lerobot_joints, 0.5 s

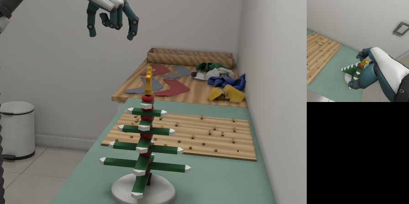R joints 45 64 109 68 -96 44, 494 -437 394, 13 31 -94, 95 -32 3, 75, tips 15 2 124, 24 92 125, 7 92 125, -10 40 66, -22 39 60. Torso joints 304. Base. Camera 373 -1459 513, 21 94 -27, 98 -21 5
{"j1.pos": 44.7, "j2.pos": 64.3, "j3.pos": 109.3, "j4.pos": 68.0, "j5.pos": -95.6, "j6.pos": 44.1, "grip.pos": 79, "thumb_x.pos": 14.7, "thumb_y.pos": 1.5, "thumb_z.pos": 124.3, "index_x.pos": 24.2, "index_y.pos": 92.0, "index_z.pos": 124.9, "middle_x.pos": 6.8, "middle_y.pos": 92.1, "middle_z.pos": 125.4, "ring_x.pos": -10.0, "ring_y.pos": 40.1, "ring_z.pos": 66.0, "little_x.pos": -21.7, "little_y.pos": 39.0, "little_z.pos": 59.7, "t1.pos": 304.4, "forward.pos": 0.0, "left.pos": 0.0, "turn_left.pos": 0.0}

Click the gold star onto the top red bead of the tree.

{"j1.pos": 42.8, "j2.pos": 68.0, "j3.pos": 111.8, "j4.pos": 71.6, "j5.pos": -93.4, "j6.pos": 46.9, "grip.pos": 79, "thumb_x.pos": 14.8, "thumb_y.pos": 1.3, "thumb_z.pos": 124.2, "index_x.pos": 24.1, "index_y.pos": 91.7, "index_z.pos": 125.0, "middle_x.pos": 6.8, "middle_y.pos": 92.2, "middle_z.pos": 125.4, "ring_x.pos": -10.1, "ring_y.pos": 40.1, "ring_z.pos": 66.0, "little_x.pos": -21.4, "little_y.pos": 39.0, "little_z.pos": 59.8, "t1.pos": 304.3, "forward.pos": 0.2, "left.pos": 0.1, "turn_left.pos": 0.0}
